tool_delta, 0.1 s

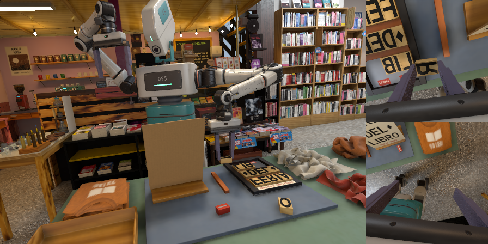R -295 -60 861, 0 100 0, -98 0 19, 128. L 160 332 792, 0 100 0, -99 -1 -12, 50. Base. Camera 423, -2 20 98, 100 8 0

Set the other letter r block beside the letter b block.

R500500500 L500471501500500536495 B500500500
